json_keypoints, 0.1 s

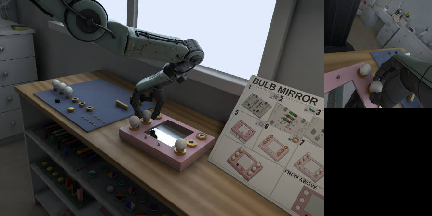R 592 -135 73, 0 0 -100, -53 85 0, 27, tips 20 32 148, 30 78 150, 8 78 150, -14 48 76. Base. Camera -21 -716 498, 69 58 -43, 67 -74 9
{"arm": {"points": [591.7, -135.6, 193.3, 604.3, -155.5, 73.3, 579.4, -115.3, 73.3], "thumb": [19.6, 31.8, 148.4], "index": [30.5, 78.2, 149.7], "middle": [8.4, 77.9, 149.5], "ring": [-13.6, 48.4, 76.4]}, "base": [0.0, 0.0, 0.000]}

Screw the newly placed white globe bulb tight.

{"arm": {"points": [590.8, -135.1, 193.3, 596.2, -150.3, 73.3, 585.8, -119.6, 73.3], "thumb": [20.5, 42.2, 145.9], "index": [30.5, 73.1, 148.5], "middle": [8.3, 73.5, 147.8], "ring": [-13.6, 48.4, 73.5]}}
